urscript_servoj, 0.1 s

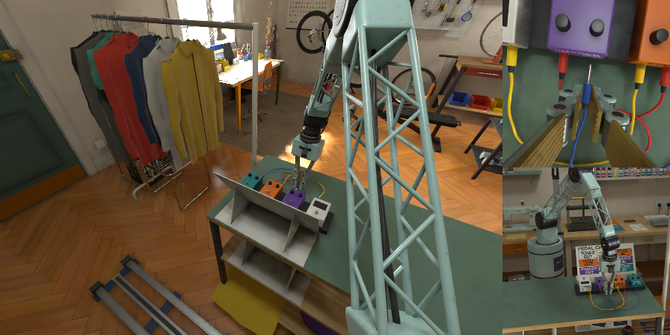R joints 22 48 100 6 39 22, 739 -264 57, -9 11 -99, 75 66 0, 11. Torso joints 155. Base. Camera 62 185 777, 75 -23 -62, -29 -96 0
servoj([0.3850, 0.8326, 1.7498, 0.1005, 0.6875, 0.3860])
rq_move(239)
set_torso([0.155])
set_base([0.000, 0.000, 0.0000])

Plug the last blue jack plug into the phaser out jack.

servoj([0.3844, 0.8317, 1.7513, 0.0996, 0.6878, 0.3862])
rq_move(255)
set_base([0.000, 0.000, -0.0001])
